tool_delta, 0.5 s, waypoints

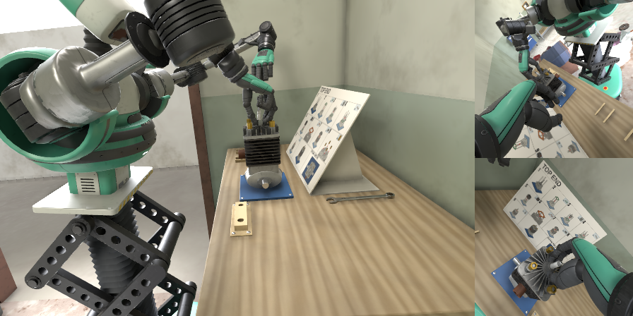R 51 137 775, -1 100 1, 95 1 31, 14, tips 14 33 124, 23 63 125, 6 61 124, -10 41 57, -22 41 51. L 78 65 1023, 0 100 0, 34 0 94, 20, tips 15 -30 124, 24 -65 126, 7 -64 125, -10 -40 66, -21 -39 59. Base. Camera 347, -3 30 95, 100 9 0

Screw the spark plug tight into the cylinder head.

R503501497499499630486t506514496i499494498m499496499r500502499l500500500 L501501500500500500500t500500501i501500500m500500500r500500500l500500499 B500500500
